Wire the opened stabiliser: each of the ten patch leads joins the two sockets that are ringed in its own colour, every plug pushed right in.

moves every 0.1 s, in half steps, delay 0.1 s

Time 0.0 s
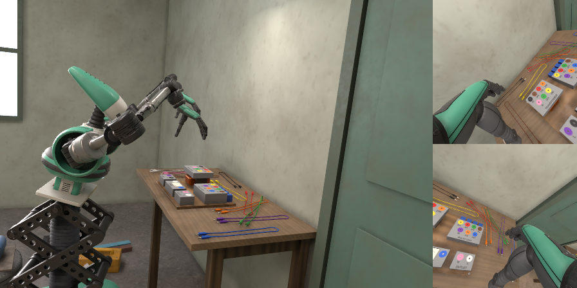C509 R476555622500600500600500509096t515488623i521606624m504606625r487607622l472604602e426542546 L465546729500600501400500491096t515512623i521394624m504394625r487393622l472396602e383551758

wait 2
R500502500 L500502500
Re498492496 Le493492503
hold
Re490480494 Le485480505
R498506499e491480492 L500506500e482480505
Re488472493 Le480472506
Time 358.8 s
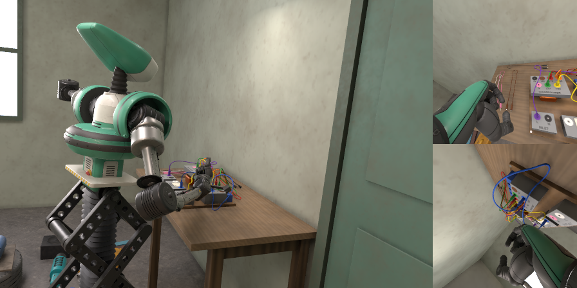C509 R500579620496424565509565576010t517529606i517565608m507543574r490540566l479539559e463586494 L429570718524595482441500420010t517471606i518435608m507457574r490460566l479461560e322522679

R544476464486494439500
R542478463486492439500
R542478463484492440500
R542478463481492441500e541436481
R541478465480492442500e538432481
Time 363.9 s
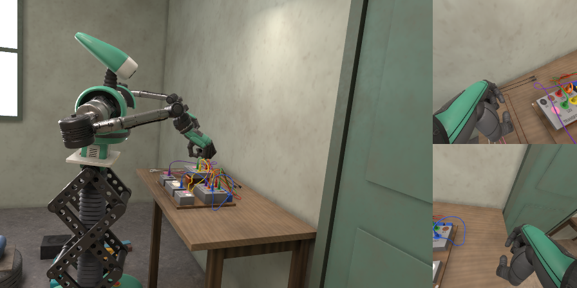C509 R490570576504595530599500487010t517529606i517565608m507543574r490540566l479539559e392546525 L469570752511596472407500464010t517471606i518435608m507457574r490460566l479461560e358522777

hold
hold
hold
L499500497501504506500t499506501i499494500
L496502495501512510500t499511502i499489500
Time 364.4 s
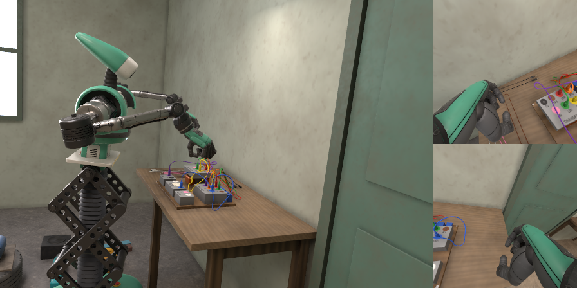C509 R491570577504595530599500487010t517529606i517565608m507543574r490540566l479539559e392546525 L469570752511595472407500464010t517471606i518435608m507457574r490460566l479461560e358522777

L494504491501524517500t498514504i498485505
L489506488502538523500t497516511i498483513
L486510484498550525500t499514514i499486515
L485516483495556527500
L484526480491560522500
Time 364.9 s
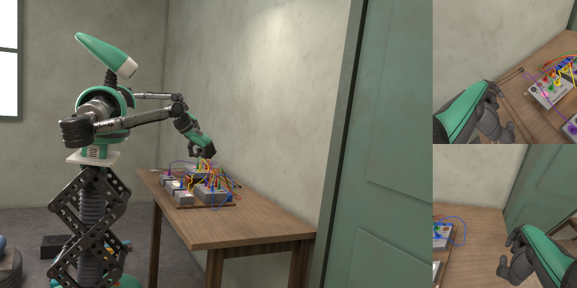C509 R491570577504595530599500487010t517529606i517565608m507543574r490540566l479539559e392546525 L466572750488596473402485488042t514491618i515413620m507457574r490460566l479461560e365528779

L481536481487562518500i500501500
L480548483482562510500
L478558482480562506500t500501500
L478572482476560501500
L478580482473560495500
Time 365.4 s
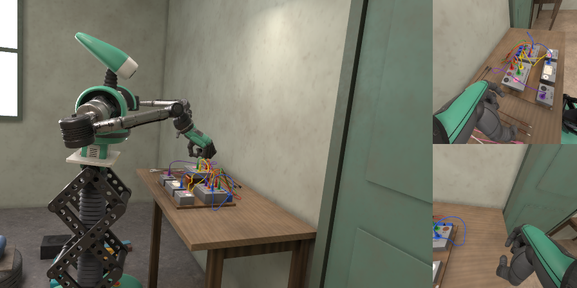C509 R491570577504595530599500487010t517529606i517565608m507543574r490540566l479539559e392546525 L460582745461589476414474543046t515495623i515411623m507457574r490460566l479461560e376538780

L478594482469556490500
L477604483466554486500
L476612485465550480500
L478614486465544478500
L481606488469534478500
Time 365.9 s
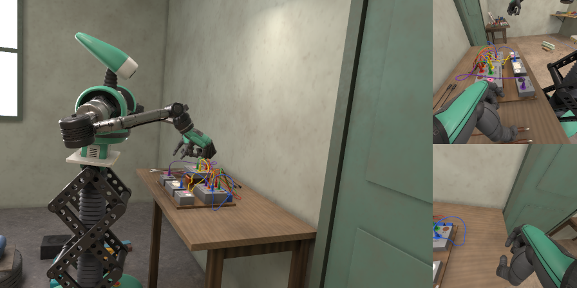C509 R491570577504595530599500487010t517529606i517565608m507543574r490540566l479539559e392546525 L455607740457586472445500584047t515496623i515411623m507457574r490460566l479461560e383551778

L485592490477524481500e519548481
L492562495487514487500
L497536498
L500516500498502499500
hold
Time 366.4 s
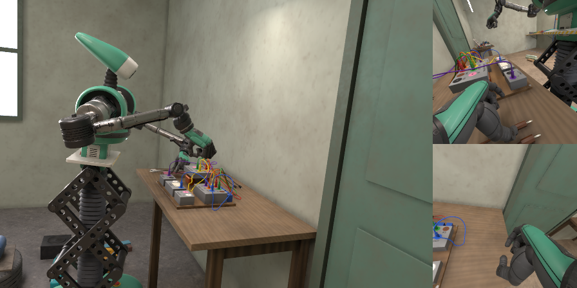C509 R491570577504595530599500487010t517529606i517565608m507543574r490540566l479539559e392546525 L451627738462585464464522591047t515496623i515411623m507457574r490460566l479461560e387562774

hold
hold
hold
hold
L502510494
L502522489
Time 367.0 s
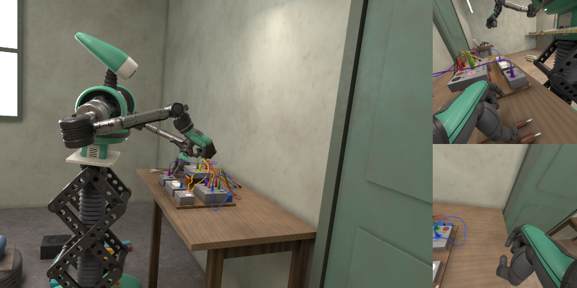C509 R491570577504595530599500487010t517529606i517565608m507543574r490540566l479539559e392546525 L451628738462585464464522591047t515496623i515411623m507457574r490460566l479461560e388563773

L501526491
L500522496
L498514499
L499506497
L502502489t497500500
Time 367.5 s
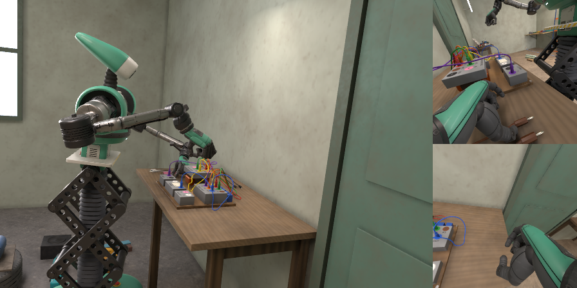C509 R491570577504595530599500487010t517529606i517565608m507543574r490540566l479539559e392546525 L452633736462585464464522591047t515495623i515411623m507457574r490460566l479461560e389566772

L506502480
L509502475
L509502475t496499500
L509502475
L509502475
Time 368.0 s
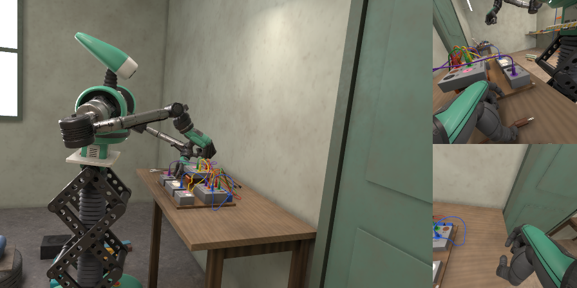C509 R490570577504595530599500487010t517529606i517565608m507543574r490540566l479539559e392546525 L454632731461585465464521591047t515496623i515411623m507457574r490460566l479461560e390567771

L506502483t496498500
L500502493500500500500t499498498i500503496
L492502505506496502500t500494492i500508487
L484504514513492506500t502489484i501511485
L479504518516488508500t502488486i501510489
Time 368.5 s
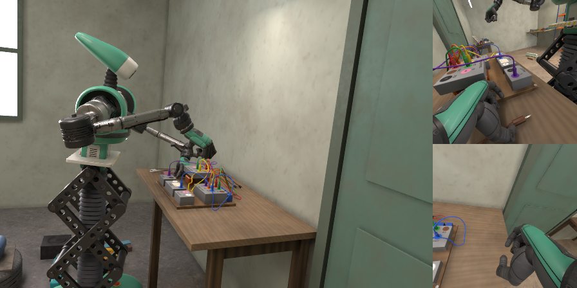C509 R491570577504595530599500487010t517529606i517565608m507543574r490540566l479539559e392546525 L454633730461586467462518591039t514491618i515419615m507457574r490460566l479461560e390567771

L478506519518488509500t502489491i502510496
L478506519519488507500t501491497i501510499
L482504517517490506500t501489499i500505500
L489502510511494505500i501505500
Lt499502500i500502499l500500499
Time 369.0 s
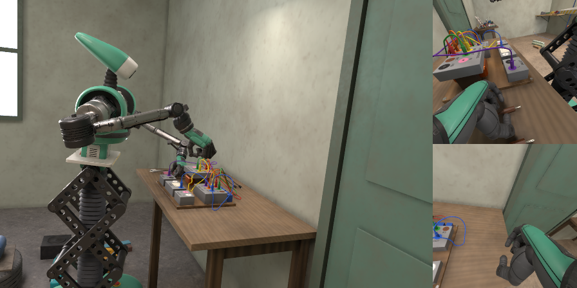C509 R490570577504595530599500487010t517529606i517565608m507543574r490540566l479539559e392546525 L448634735458588476453501588015t517474606i517432608m507457574r490460566l479461560e385561775

Lt500496498i502511496m500500497r500499498l500500498
Lt500501500i500501500m499500500r500499500l501500500
Lt501498500m500500501l500500501
Lt501497499i500502500m500500501r500501500l500500501
Lt501489496i502511495m500500497r500500497l500500498
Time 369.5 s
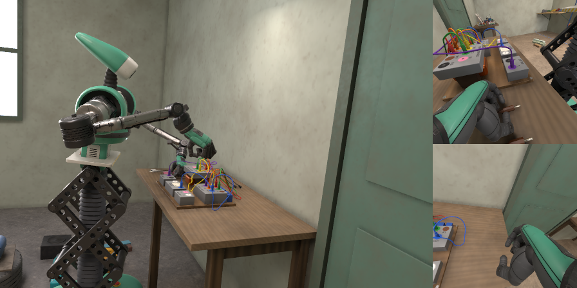C509 R491570577504595530599500487010t517529606i517565608m507543574r490540566l479539559e392546525 L448634735457588477452500588011t517472606i518436607m506457574r490459566l479461560e384560775

Lt500500501i500499501m500500501r500501500l501500500
Lm500500501r500500501
L500508500500502500500l500500501
L499518497500506500500
L499522497
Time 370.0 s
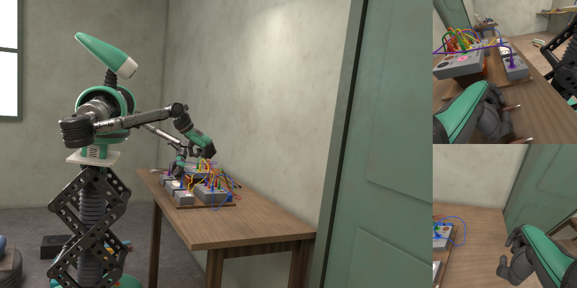C509 R490570577504595530599500487010t517529606i517565608m507543574r490540566l479539559e392546525 L448636735457588477453500588009t517470606i518436608m506457574r490460566l479461559e385561775

L501520498
L500514500
L500508500
hold
hold
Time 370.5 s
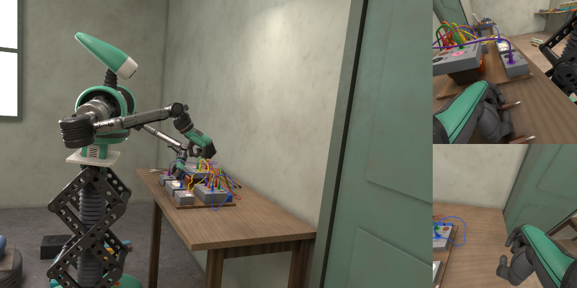C509 R490570577504595530599500487010t517529606i517565608m507543574r490540566l479539559e392546525 L448639734457588478455500589010t518471606i518436608m506457574r490460566l479461559e386563773

Lt500497500i500503500
Lt499495500i500505500
hold
Li500505500
Lt500498500i501505500
Li501505500
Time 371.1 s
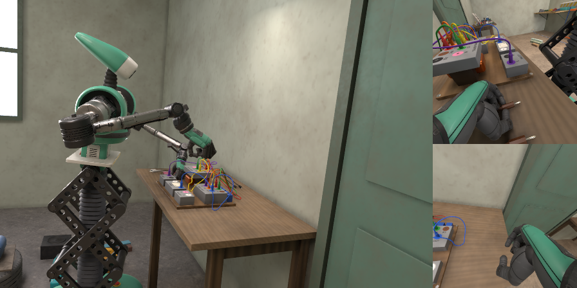C509 R490570576504595530599500487010t517529606i517565608m507543574r490540566l479539559e392546525 L448639734457588478455500589002t518466606i518441608m506457574r490460566l479461559e386563773

Lt500498498i501504498
Lt501488493i502511492m500500498r500500498l500500498
Lt502480487i504518486m500500497r500500497
Lt502483490i503516489m500500497l501500497
Lt502486494i503514493m500500497r500500497
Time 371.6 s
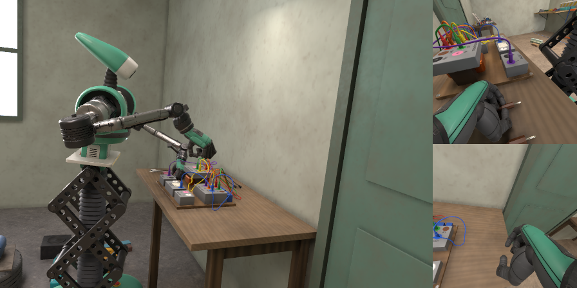C509 R491570577504595530599500487010t517529606i517565608m507543574r490540566l479539559e392546525 L448639734457588478455500589000t518464605i519444606m506457572r490460564l479461558e386563773

Lt501490496i502510495m500500497r500500497l501499497
Lt501489495i502512494m500500497r500500497
Lt502486493i503514492m500500497r500500497l500500498
Lt502484491i502516490m500500497r500499497l500500498
L499500502t503480488i504519487m500500497l500500498
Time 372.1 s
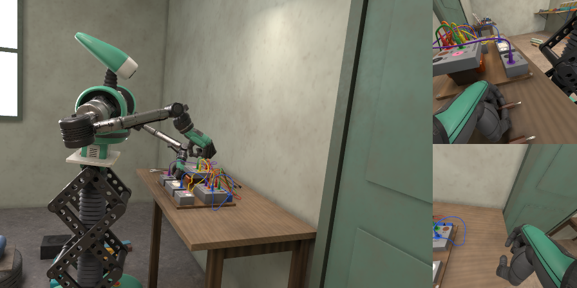C509 R490570576504595530599500487010t517529606i517565608m507543574r490540566l479539559e392546525 L448639734457588478455500589000t517465605i519444607m506457567r491460559l479460554e386563773

L499490502502500501500t504478486i505520485m500500497r499499498l500499498
L502478501504498500500m500499498
L510462504514492497500t503483490i504517489m500499498r500499498l500499498
L516454508526486493500t502487493i503513492m500499498r500499498
L523452512535480489500t501490495i502510494m500499498
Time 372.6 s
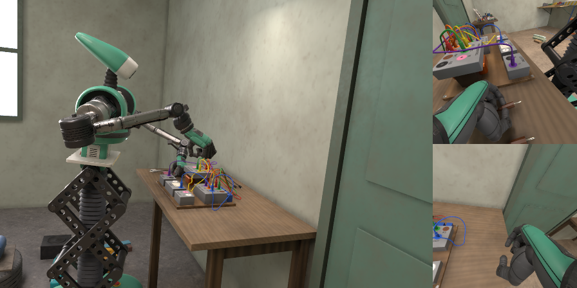C509 R491570577504595530599500487010t517529606i517565608m507543574r490540566l479539559e392546525 L449634735459589483451494587000t518464606i519444607m506456563r490458556l478459551e385560775

L529454514545476486500r499498499l500499499
L534454517547472482500l500499500
L536454518545470477500
L537454521543470470500
L535454520539472465500m500500501
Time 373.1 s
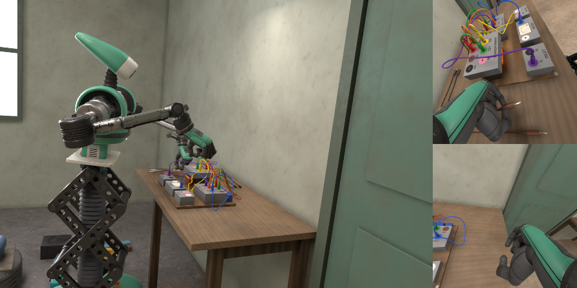C509 R491570577504595530599500487010t517529606i517565608m507543574r490540566l479539559e392546525 L458623741474596512430473566000t518465606i519444608m506455562r489457555l478458550e380549779

L535454522532478457500
L534454524528486452500t502487493i503512492r500500501
L533454523521496447500t502485491i503515490
L533456523516508444500t503482489i504517488
L532458525513522446500t503480488i504519487
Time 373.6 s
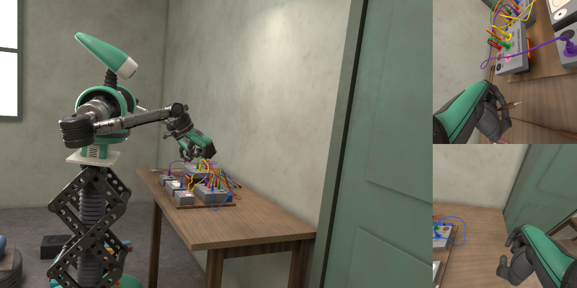C509 R491570577504595530599500487010t517529606i517565608m507543574r490540566l479539559e392546525 L469610747511593534414491551000t518465606i519444607m506455562r490457556l478458551e373538780

L532458525509534449500t504478486i505520485
L530460524508544453500t504477484i505521483
L529462518508550458500
L528466504508556460500
L526472488509558463500
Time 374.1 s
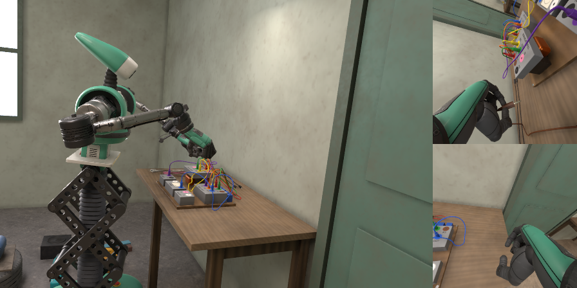C509 R490570577504595530599500487010t517529606i517565608m507543574r490540566l479539559e392546525 L478599752559576528440518578000t518464605i519444608m506455562r490457556l478458551e365527779

L522480469511560464500
L519486455510560466500
L519488448508562465500
L517490447506562464500
L517490447505562465500
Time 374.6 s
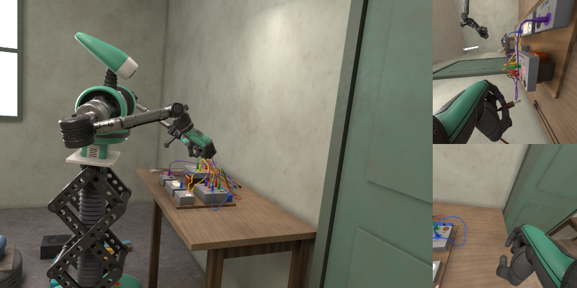C509 R491570576504595530599500487010t517529606i517565608m507543574r490540566l479539559e392546525 L485594741586551493496520598000t518464606i519444608m506455562r490457556l478458551e370532780

L519490448504562467500
L521490447505564470500
L523490446506566475500
L524488444508566484500
L525488442510566492500
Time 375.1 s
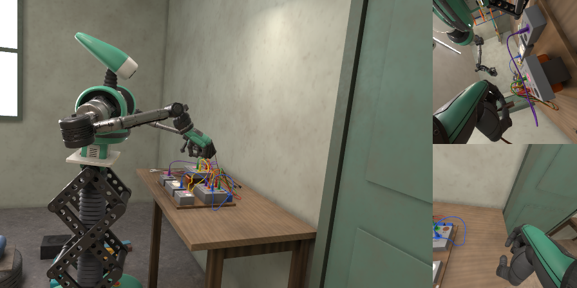C509 R490570577504595529599500487010t517529606i517565608m507543574r490540566l479539559e392546525 L490591726579530446554510584000t518464606i519444608m506455562r490457556l478458551e384558776

L523494446512558500500
L520504453512546503500
L515514465510532504500t503479486i505520484
L509522475507520504500t502481488i504518486r500500499
L503522488t502484490i504516488
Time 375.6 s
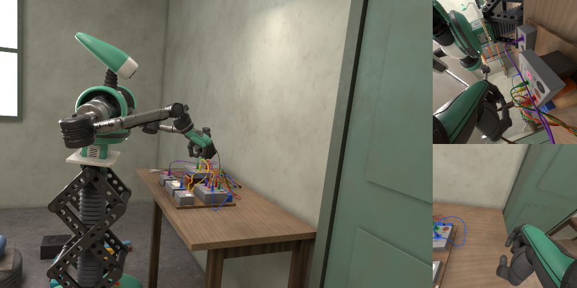C509 R491570576504595529599500487010t517529606i517565608m507543574r490540566l479539559e392546525 L494592713550536421584504554000t518464606i519444608m506455562r490457556l478458551e410565763

L499520497t501488493i503513492m500500499
Lt501491495i502510494
L500504500
Lt501490495m500500501
hold
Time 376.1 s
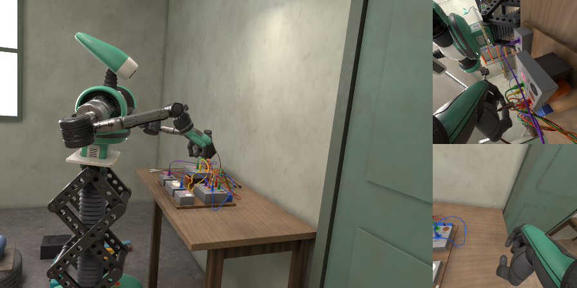C509 R491570577504595530599500487010t517529606i517565608m507543574r490540566l479539559e392546525 L495595713548537420585504553000t518465606i519444608m507455562r490457555l478458550e412566761

hold
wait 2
L497518498499500497500
L493534496500500496500
L495536497
L498524499
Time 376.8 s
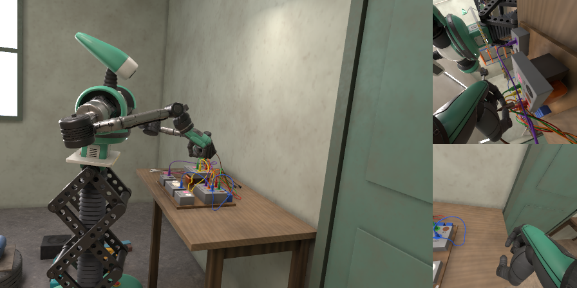C509 R491570577504595530599500487010t517529606i517565608m507543574r490540566l479539559e392546525 L494599712549536420585503553000t518465606i519444608m506455563r490457555l478458550e412568761

L500516500
L500510500
L500506500
L500506500
hold
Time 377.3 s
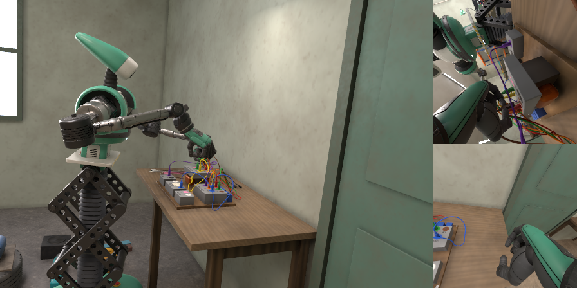C509 R491570577504595530599500487010t517529606i517565608m507543574r490540566l479539559e392546525 L494603712549536420585502553000t518465606i519444608m506455563r490457555l478458550e412569760

hold
Lt501488494i502511493
Lt502486492i503514491
Lt502484491i502516489
Lt502482489i501519485
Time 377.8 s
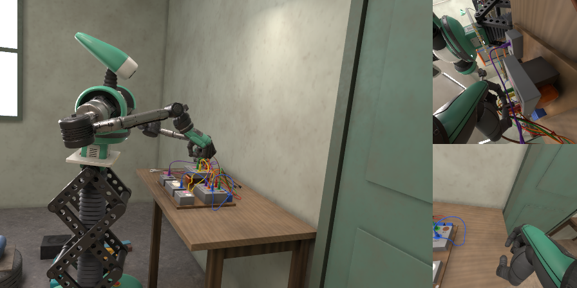C509 R490570576504595530599500487010t517529606i517565608m507543574r490540566l479539559e392546525 L494603712549536420585502553000t518464605i522443608m506455563r490457555l478458550e412569760

Lt503482490i503518487
Lt503487493i503514490m500500499r500499499
Lt502491495i502511493
L500496500
L500490500
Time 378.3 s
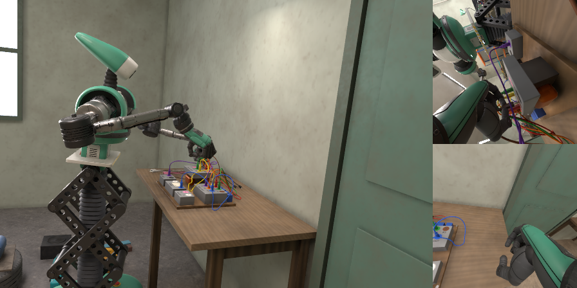C509 R491570577504595530599500487010t517529606i517565608m507543574r490540566l479539559e392546525 L494604712549536421585502553000t518464606i519444608m507455562r490456555l478458550e412569760

L500488500t502488494i502513491m500500501r500501501
Lt502485492i502515489
Li502515490
Lt501490495i502510493m500500499r500499499
hold
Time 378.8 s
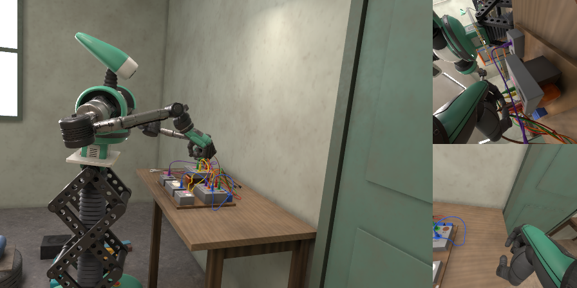C509 R491570577504595530599500487010t517529606i517565608m507543574r490540566l479539559e392546525 L494602712549536421585502553000t518464605i519444607m506455563r490457556l478458550e412569760

Lm500500499
Lm500500501
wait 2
L500502500
L500506500
L500508500
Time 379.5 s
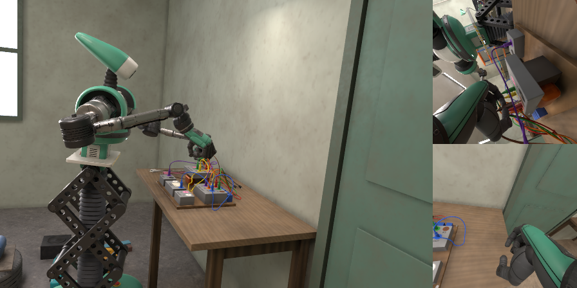C509 R491570577504595530599500487010t517529606i517565608m507543574r490540566l479539559e392546525 L494602712549536421585502553000t518465605i519444607m506455563r490456555l478458550e412569760

L500506500
hold
hold
L500500500
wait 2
L502508501
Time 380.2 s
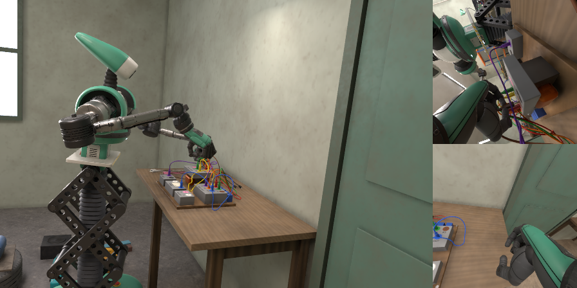C509 R491570577504595530599500487010t517529606i517565608m507543574r490540566l479539559e392546525 L494603712549536420585502553000t518465605i519444607m506455563r490456555l478458550e412569760

L502514501
L502520501t502489495i502512493r500501501
L501522503t503487493i503514491
L502524504t503484492i503517489
L502526504t502481489i502520486
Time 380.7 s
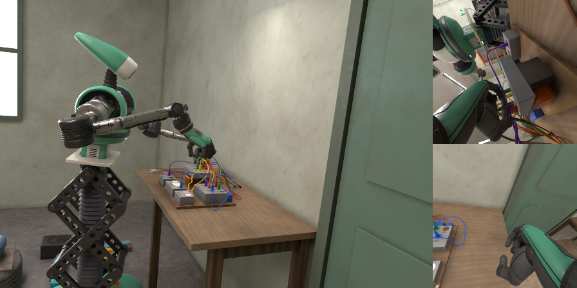C509 R490570576504595530599500487010t517529606i517565608m507543574r490540566l479539559e392546525 L494606712549536420585502553000t518464605i521443608m506455563r490457556l478458550e413570758

L503530502t503479487i504521485
L503534502t505477485i506523483
L503536502
L503536502
hold
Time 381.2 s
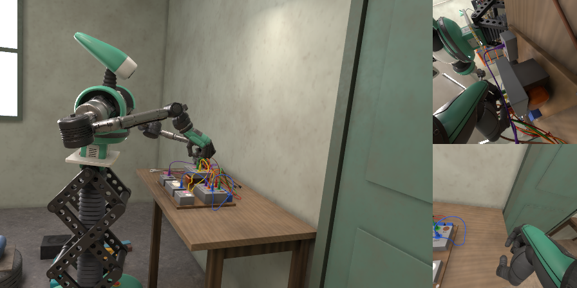C509 R490570576504595530599500487010t517529606i517565608m507543574r490540566l479539559e392546525 L494608712549535420585502553000t514463604i518443608m506455563r490457556l478458551e414571757

L502530501
L502518501
L500510500
hold
L500510500
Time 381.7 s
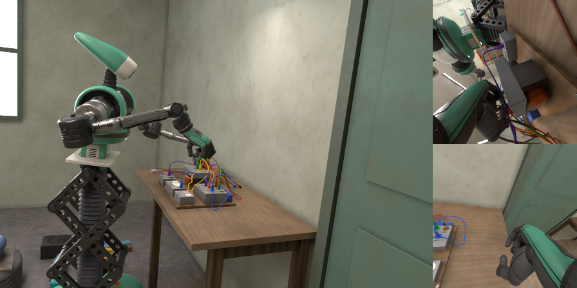C509 R490570576504595530599500487010t517529606i517565608m507543574r490540566l479539559e392546525 L494609712549536420585502553000t513463604i518443608m506455563r490457556l478458551e414571757

hold
hold
L502500501i506524481
hold
hold
hold
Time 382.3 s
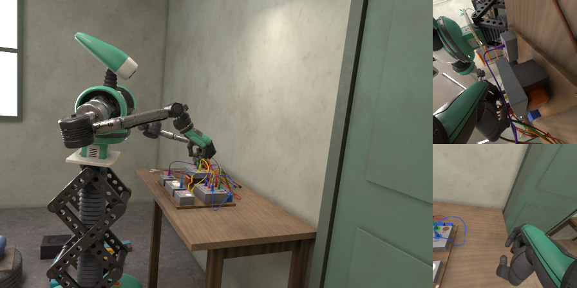C509 R490570576504595530599500487010t517529606i517565608m507543574r490540566l479539559e392546525 L494609712549536420585503553000t514463605i518443608m506455563r490457556l478458551e413571758

L500500500
hold
hold
hold
L500500500
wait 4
Lt506479486i505522483l500500501
Lt505488494i503512491m500501504r500500503
Lt503501500i500498498m500501508r500503505l501501504
Lt503508503i499492500m500500508r500502508l501504506
